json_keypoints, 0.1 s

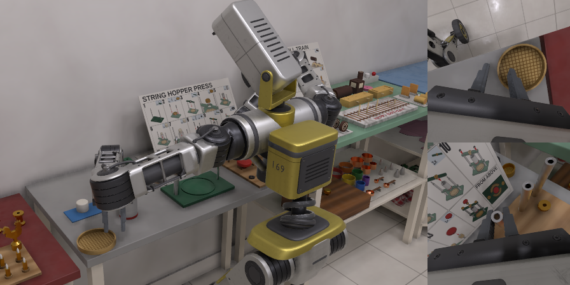R 419 -208 101, 59 -45 -67, -61 -79 0, 17. L 233 421 44, -23 13 -97, 50 87 0, 36. Base. Camera -841 935 854, 71 -57 -42, -62 -79 3
{"right": {"points": [348.5, -154.1, 181.9, 430.5, -193.3, 101.3, 407.6, -223.0, 101.2]}, "left": {"points": [260.6, 405.6, 160.3, 247.3, 445.0, 44.3, 219.3, 396.5, 44.6]}, "base": [0.0, 0.0, 0.000]}

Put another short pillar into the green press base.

{"right": {"points": [341.5, -149.9, 209.2, 428.9, -169.0, 128.6, 422.4, -188.0, 128.6]}, "left": {"points": [260.4, 405.6, 160.5, 247.2, 445.0, 44.4, 219.2, 396.5, 44.7]}, "base": [-0.2, 0.0, 0.000]}
